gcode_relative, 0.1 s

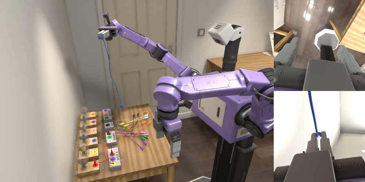R 597 -326 653, 57 82 0, -82 57 0, 10. L 531 249 382, 0 0 -100, 0 -100 0, 94. Base. Camera 798 718 882, -30 -83 -47, -93 36 -6

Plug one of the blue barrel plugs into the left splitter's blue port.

T1 G91 G1 X0.0 Y0.0 Z0.0 A0.0 B0.0 C0.0 S0.2
